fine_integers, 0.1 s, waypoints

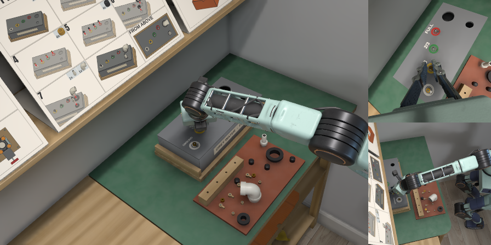R 660 291 922, 48 -22 -85, -41 -91 0, 17. Base. Camera -160 704 1871, 64 -28 -71, -49 -87 -10
65961,29077,92229,28458,-6115,8140,1740,0,0,0

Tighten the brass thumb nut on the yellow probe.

65963,29064,92211,30639,3589,8695,1655,-36,-17,-1
